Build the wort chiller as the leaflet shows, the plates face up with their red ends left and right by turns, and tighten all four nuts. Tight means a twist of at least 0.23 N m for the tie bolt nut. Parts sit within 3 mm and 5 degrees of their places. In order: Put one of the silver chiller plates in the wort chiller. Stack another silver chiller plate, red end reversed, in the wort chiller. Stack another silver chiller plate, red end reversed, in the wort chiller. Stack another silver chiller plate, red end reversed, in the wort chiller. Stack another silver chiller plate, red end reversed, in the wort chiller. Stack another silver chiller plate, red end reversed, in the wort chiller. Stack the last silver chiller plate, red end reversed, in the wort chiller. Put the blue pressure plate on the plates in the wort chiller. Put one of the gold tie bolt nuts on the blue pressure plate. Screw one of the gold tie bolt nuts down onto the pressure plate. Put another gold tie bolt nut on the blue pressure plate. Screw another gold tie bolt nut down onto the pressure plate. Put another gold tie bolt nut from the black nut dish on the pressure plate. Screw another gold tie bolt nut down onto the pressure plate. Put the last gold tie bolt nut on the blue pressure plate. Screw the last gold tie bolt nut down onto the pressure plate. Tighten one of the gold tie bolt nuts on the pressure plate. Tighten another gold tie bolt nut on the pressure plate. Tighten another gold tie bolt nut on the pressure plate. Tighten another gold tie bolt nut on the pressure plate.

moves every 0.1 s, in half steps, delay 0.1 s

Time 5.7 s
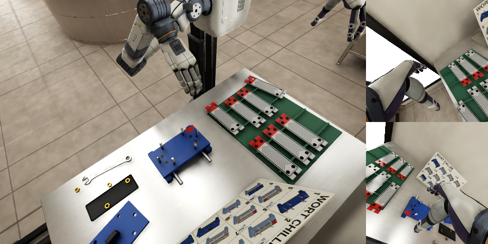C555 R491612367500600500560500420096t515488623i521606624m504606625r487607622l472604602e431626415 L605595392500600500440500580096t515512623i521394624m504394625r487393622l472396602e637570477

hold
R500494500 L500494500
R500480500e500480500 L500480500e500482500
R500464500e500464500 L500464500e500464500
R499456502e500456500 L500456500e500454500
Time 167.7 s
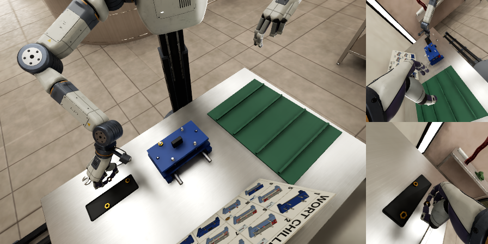C555 R412675308501600500436500423005t518532606i518561608m506544565r490541559l479540553e372592377 L560601400500600500578500563070t515495625i524411625m506411625r490460566l478460559e616564485

R608430537500438500500e493468496
R610432538500436500500
R615446540502432501500r499501499
R623464542502428501500
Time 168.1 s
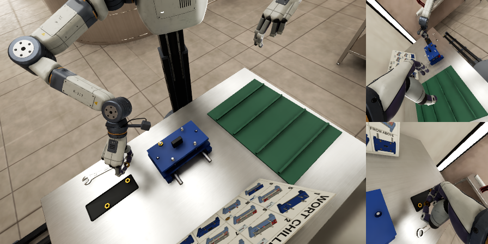C555 R434660315500600500474500403006t518532606i518561608m506545564r490541558l478541552e370586377 L560601400500600500578500563070t515495625i524411625m506411625r490460566l478460559e616564485

R627482543500426500500e526494477
R626494545501426498500e536500474
R631498544501424498500e546500469
R629500544501424498500e553502467
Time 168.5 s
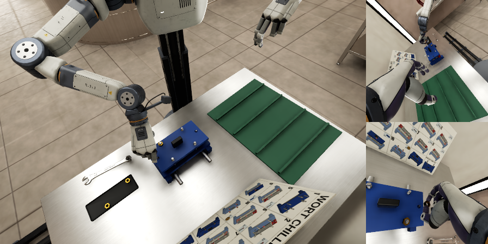C555 R460657324500600500527500404006t518532606i518561608m506545564r490542557l478541552e376585373 L560601400500600500578500563070t515495625i524411625m506411625r490460566l478460559e616564485

R627500543501426498500e562498463
R622500544500428500500e569496463
R602504535500440500500e565496468
R574510524501456498500e549498478
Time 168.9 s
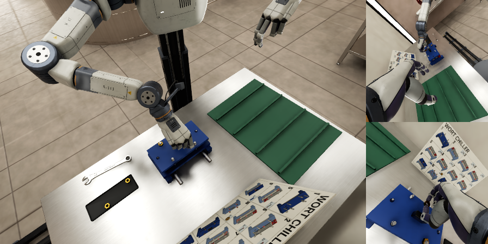C555 R485657333499600500571500429006t518532606i518561608m506545564r490542557l478541552e388584365 L560601400500600500578500563070t515495625i524411625m506411625r490460566l478460559e616564485

R538510512501478498500
R513506504
hold
hold
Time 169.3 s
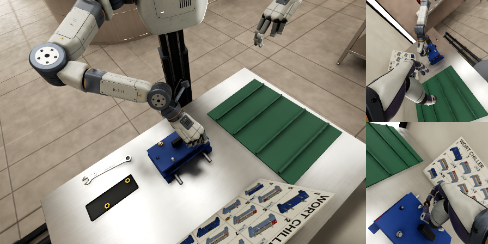C555 R493658335500600500580500440006t518532606i518561608m506545564r490542557l478541552e395584362 L560601400500600500578500563070t515495625i524411625m506411625r490460566l478460559e616564485

hold
R498512499500506500500
R498522499500512500500
R497528501500516500500t500502499i501494497
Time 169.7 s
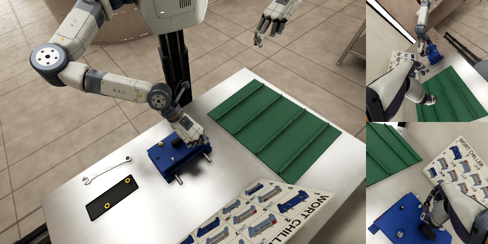C555 R493660335500600500579500438006t518532606i518561608m506545564r490542557l478541552e395585362 L560601400500600500578500563070t515495625i524411625m506411625r490460566l478460559e616564485

R499528502500514500500
R499522502
R500514500
R500506500
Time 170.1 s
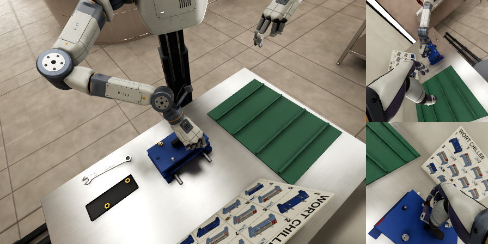C555 R492664335500600500574500432006t518532606i518560608m506545564r490542557l478541552e396590363 L560601400500600500578500563070t515495625i524411625m506411625r490460566l478460559e616564485

R500506500
hold
hold
hold
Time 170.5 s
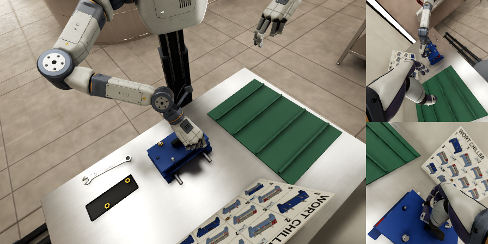C555 R492665335500600500574500433006t518532606i518560607m506545564r490542557l478541552e396590363 L560601400500600500578500563070t515495625i524411625m506411625r490460566l478460559e616564485

R500508500
R500510500
R500512500
R499510502
R498504499500506500500
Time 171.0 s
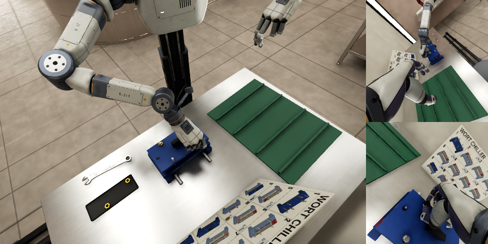C555 R493666335500600500574500433006t518532606i518560608m506545564r490542557l478541552e396591363 L560602400500600500578500563070t515495625i524411625m506411625r490460566l478460559e616564485

R498502499500518500500
R498502499500552500500e518526502
R497502501500588500500
R497500501500608500500e561550501
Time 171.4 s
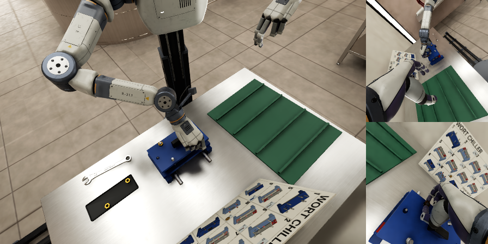C555 R493667335500600500562500421006t518532606i518560608m506545564r490542557l478541552e398594364 L560601400500600500578500563070t515495625i524411625m506411625r490460566l478460559e616564485

R499500502500614500500
R500500500500614500500e592544502
R500500500500614500500
R500500500499614502500
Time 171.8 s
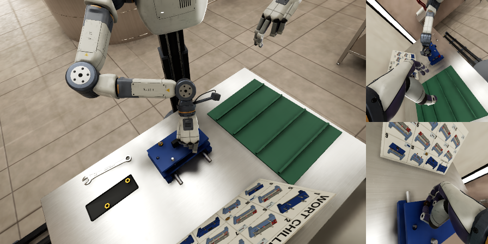C555 R492667336501600500490500400006t518532607i518560608m506545564r490542557l478541552e412604364 L560601400500600500578500563070t515495625i524411625m506411625r490460566l478460559e616564485

R500500500501612503500e598536517
R502502501502612501500e594518514
R502502501502604501500e585482498
R500500500499568502500e554470490
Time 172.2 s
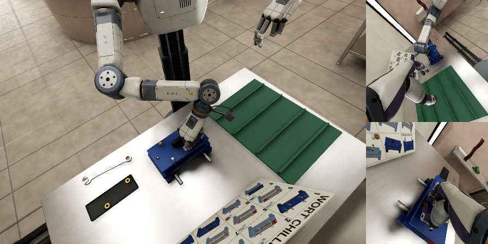C555 R492667336501600500422501437006t518532607i518560608m506545564r490542557l478541552e431611367 L560601400500600500578500563070t515495625i524411625m506411625r490460566l478460559e616564485

R501500498499528502500
hold
hold
hold
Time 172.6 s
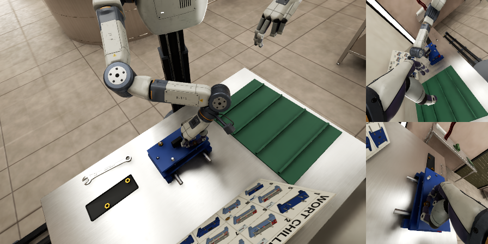C555 R492667336500600499407500463006t518532607i518560608m506545564r490542557l478541552e438607366 L560601400500600500578500563070t515495625i524411625m506411625r490460566l478460559e616565485

R501498498502494501500t500501500i501497499
R501498498502482501500t500501500i500499500
R499498497501446498500t500498500i500502500
R499500497501408498500t500495500i499504500e433470478
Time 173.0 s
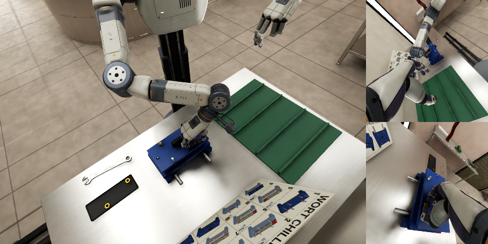C555 R493666336500600500409500458006t518531607i518560608m506545564r490542557l478541552e437607365 L560601400500600500578500563070t515495625i524411625m506411625r490460566l478460559e616565485

R496500499500386500500t500494501i500505499
R498500499500382500500t500497500e409456481
R500500500500382500500t500500499i500503500m500499504r500500502l500498502
R501500498500384500500m500499507r501497504l500499504e406452493
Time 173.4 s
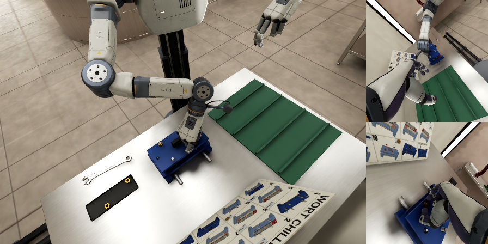C555 R492667335500600500459500409014t518526608i518565607m506545564r490542557l478541552e421600361 L560601400500600500578500563070t515495625i524411625m506411625r490460566l478460559e616564485

R501500498501382498500m500499507r500499506
R501500498501380498500t499501500m500500505r500500504l500500503e415448502
R500500500501384498500m500500503r500501503
R502498501501392498500m500500502r500500502l500500502e463438497
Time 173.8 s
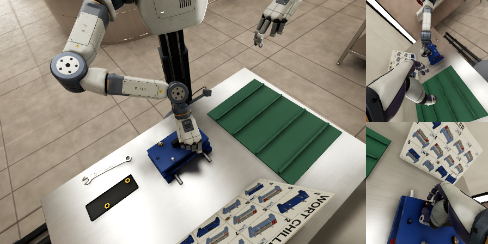C555 R492667335499600500540501409013t518527607i518567608m506543572r490541563l478540556e404590361 L560601400500600500578500563070t515495625i524411625m506411625r490460566l478460559e616564485

R503498497501426498500r500500502
Rl501500501
R501500498501494498500r500500501
Rl501499501
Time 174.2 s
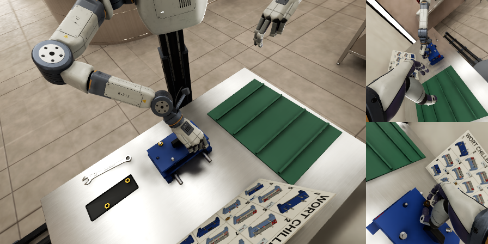C555 R493667335499600500581501441013t517527607i518567608m506543574r490541565l478540558e400581360 L560601400500600500578500563070t515495625i524411625m506411625r490460566l478460559e616564485

hold
Rt500505500i500495500
R501500498500504500500
R501500498500506500500i500495500
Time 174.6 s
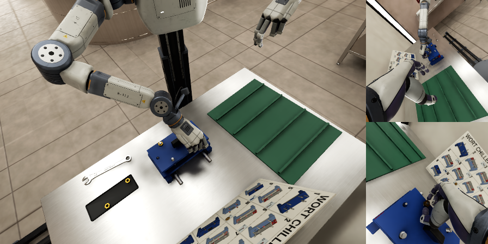C555 R492667335500600500581500441011t517529607i518566608m506543574r490541566l479539559e399581360 L560601400500600500578500563070t515495625i524411625m506411625r490460566l478460559e616564485

R500500500500508500500i500496500
R499500502500528500500t501501498i501496498
R499502502502570501500t501508495i502490494m500500498r500500498l500500498e513542504
R499502502500604500500t502514492i503485491m500500497r500500497
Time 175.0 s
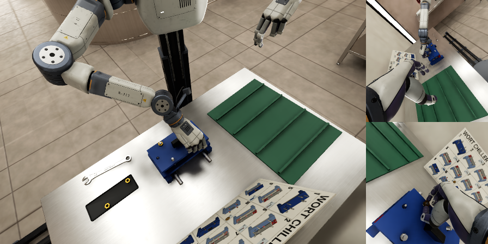C555 R492666335500600500575500434006t517532607i518561608m506543574r490541566l479539559e399584361 L560601400500600500578500563070t515495625i524411625m506411625r490460566l478460559e616564485

R499500502498618499500t502512494i503487493m500500497l501500497e561556499
R501500503498620499500t501513494i502486493m500500497r500500497
R503500503500620500500t501512495i501488494m500500497r500500497l501501498e597546500
R502500501502620501500t501510495i501489494m500500497l500500498
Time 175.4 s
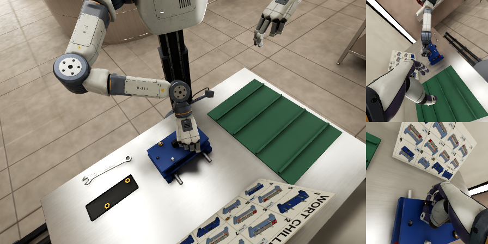C555 R492667335501600500509500400005t518532606i519560608m506543570r490540562l479539556e409595361 L559601400500600500578500563070t515495625i524411625m506411625r490460566l478460559e616565485

R502502501501620503500t501509496i502490495m500500497r500500497l500500498
R503502499499618502500t501508496i501492495m500500497l500500498e597542519
R503502499499620502500t501507497i501493496m500500497r500501497l500501498e594528520
R503502499502598501500t501506497l500501498e574508511
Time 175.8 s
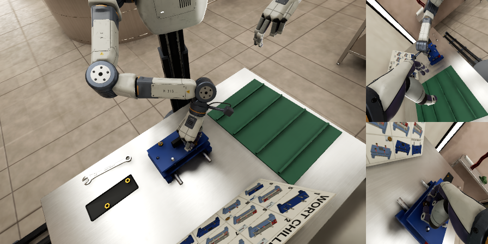C555 R492666336501600500432500427005t517532606i518560608m506543566r490540559l479540554e428604363 L560601400500600500578500563070t515495625i524411625m506411625r490460566l478460559e616564485

R501502498502556501500m500501498
Rt501505498i501493497r500501499l500501499
R499502497500504500500m500501499
Rm500501499r499501499l500501499
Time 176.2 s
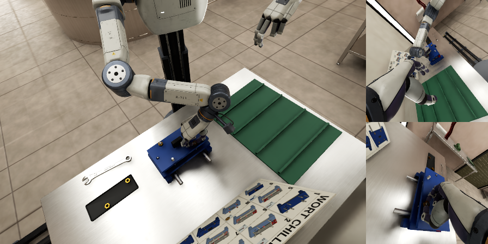C555 R492666337500600500407500463005t517532606i518560608m506544563r490541557l478541552e437605365 L560601400500600500578500563070t515495625i524411625m506411625r490460566l478460559e616565485

Ri501494497r499501499
Rt501504498i501495497
R499502497500494500500t500501499i500498499
R499502496500484500500t500499500i500501500m500499501r501499501l500500501
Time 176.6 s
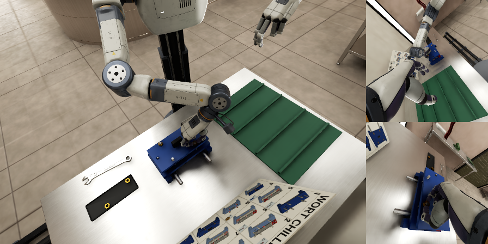C555 R492666337500600500407500463006t517532606i518560608m506545563r490543556l478542551e438605365 L560601400500600500578500563070t515495625i524411625m506411625r490460566l478460559e616565485

R499500496500448500500t500497500i500503500e466480487
R497500495500408500500t500495500i500505500
R497500497500384500500t500494501i499506500m500499504r500499504l501498502e419458476
R498500499500380500500t500496500i499504500m500500506l500499503
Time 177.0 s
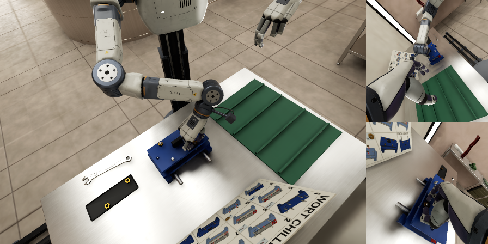C555 R492667336500600500432500427012t517528606i518564608m506544564r491541557l478542552e431602363 L560602400500600500578500563070t515495625i524411625m506411625r490460566l478460559e616564485

R500500500500378500500t500499500m500500506l501498505e406452486
R501500498502378501500t500502500m500500506r499501504l500499503
R501500498500376500500t500502500i500499500m500500505r499500504l500500503e406448499
R501500498501378498500r500501503l500500502
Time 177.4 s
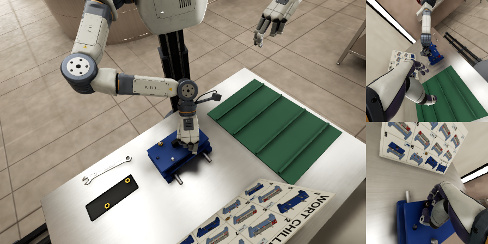C555 R492667335499600500510500401014t517526607i517567608m506543572r490541562l478539556e413593360 L560601400500600500578500563070t515495625i524411625m506411625r490460566l478460559e616564485

R500498500501384498500r500500502e436444502
R502498501503390499500l501500501
R503498497501420498500r500499501l501500501
R504496495499460496500r500499501
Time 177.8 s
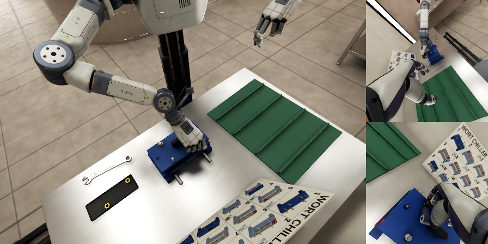C555 R492667336499600500578501437013t517527607i517566608m506544574r490541565l479540558e401582360 L559601400500600500578500563070t515495625i524411625m506411625r490460566l478460559e616564485

hold
hold
R499500497500500500500
hold
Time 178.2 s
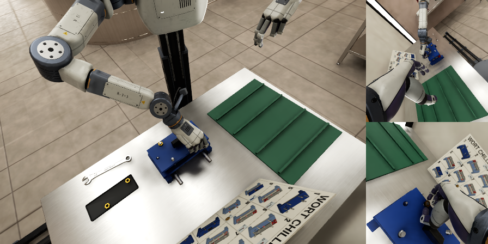C555 R493667335500600500584500445013t517528607i517566608m506544574r490540566l479540559e400578359 L560601400500600500578500563070t515495625i524411625m506411625r490460566l478460559e616564485

hold
R502500501500502500500t501505500i501495500
R500500500500504500500
R500500500500506500500i501494500
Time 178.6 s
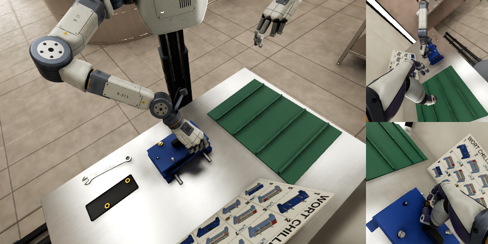C555 R493667335500600500584500445009t517530607i518564608m506544574r490540566l479540559e400578359 L560601400500600500578500563070t515495625i524411625m506411625r490460566l478460559e616564485

R500500500500516500500
R499500502502552501500t500500498i500497498e503536505
R499502502502592501500t501508495i502491494m500500498r500500497l500500498
R499500502500616500500t502513493i503486491m500500497e544560502
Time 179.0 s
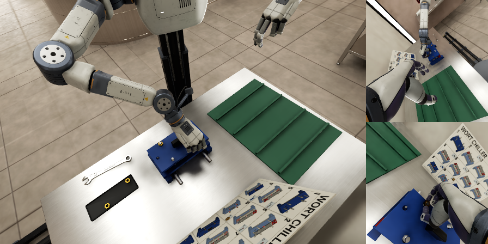C555 R492667335500600501568501426006t517531606i518561608m506544574r490540566l479540559e400582360 L560601400500600500578500563070t515495625i524411625m506411625r490460566l478460559e616564485

R499498502498622499500t501512495i502487493m500500497r500500497l501500497
R501498503498622499500t501513494i501486493m500500497r500500497e589548497
R501500503499624502500t500511495i500488494m500500497l501501498
R502500501499626502500t501510495i502490494m500500497r500500497l500500498e603546508
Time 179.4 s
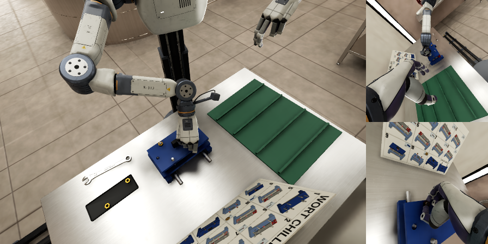C555 R492667336501600500489501401005t518532606i519560608m506544570r490540562l479540556e412593360 L560601400500600500578500563070t515495625i524411625m506411625r490460566l478460559e616564485

R502502501499624502500t501508496i501491495m500500497l500500498
R502502501499624502500t501507497i501492496m500500497r500501497l500500498e596540521
R503502499502620501500t501506497i501493496m500500497l500501498
R502502501502580501500t501505497i501494496m500500497r500501498l500501498
